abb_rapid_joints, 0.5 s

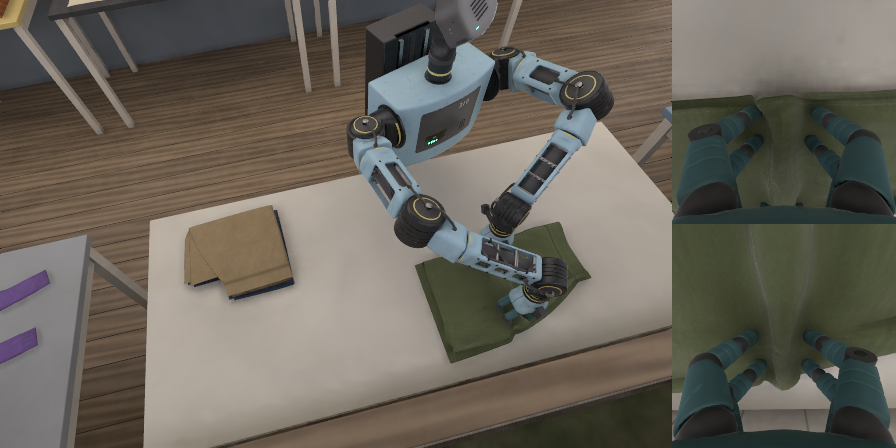R joints 93 15 -108 58 101 -76 -29, 584 -103 19, 0 0 -100, 33 94 0, 45, tips 19 -33 131, 19 28 130, -19 28 130, -19 -28 131. L joints 113 -2 -126 91 -63 57 148, 412 -44 18, 0 0 -100, 33 94 0, 50, tips 18 35 131, 19 -31 131, -19 -32 131, -19 32 131. Torso joints 616. Base. Camera 658 -642 1041, -47 24 -85, 53 85 -6
T_ROB_R: MoveAbsJ [92.5,14.8,-108.4,58.4,101.3,-76.1,-29.0], vmax, fine, tool0;
T_ROB_R: g_MoveTo 44.8;
T_ROB_R: Set_thumb [18.8,-33.4,130.9];
T_ROB_R: Set_index [18.6,27.6,130.5];
T_ROB_R: Set_middle [-18.6,27.7,130.3];
T_ROB_R: Set_ring [-18.6,-28.0,130.6];
T_ROB_L: MoveAbsJ [113.3,-1.9,-125.5,91.1,-62.6,56.6,148.0], vmax, fine, tool0;
T_ROB_L: g_MoveTo 49.9;
T_ROB_L: Set_thumb [18.4,35.2,130.6];
T_ROB_L: Set_index [18.6,-30.9,130.9];
T_ROB_L: Set_middle [-18.6,-31.5,130.8];
T_ROB_L: Set_ring [-18.6,31.9,130.8];
Set_torso [615.7];
Set_base [0.0,0.0,0.0];

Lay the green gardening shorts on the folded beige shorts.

T_ROB_R: MoveAbsJ [92.4,14.7,-108.4,58.3,101.3,-76.0,-29.1], vmax, fine, tool0;
T_ROB_R: g_MoveTo 9.2;
T_ROB_R: Set_thumb [18.8,-15.5,129.3];
T_ROB_R: Set_index [18.6,11.6,128.2];
T_ROB_R: Set_middle [-18.6,11.5,128.3];
T_ROB_R: Set_ring [-18.6,-11.7,128.3];
T_ROB_L: MoveAbsJ [113.1,-2.0,-125.7,90.9,-62.6,56.6,147.9], vmax, fine, tool0;
T_ROB_L: g_MoveTo 9.3;
T_ROB_L: Set_thumb [18.4,15.2,128.8];
T_ROB_L: Set_index [18.6,-12.3,128.1];
T_ROB_L: Set_middle [-18.6,-10.6,128.0];
T_ROB_L: Set_ring [-18.6,11.7,127.8];
Set_base [0.1,-0.1,0.0];
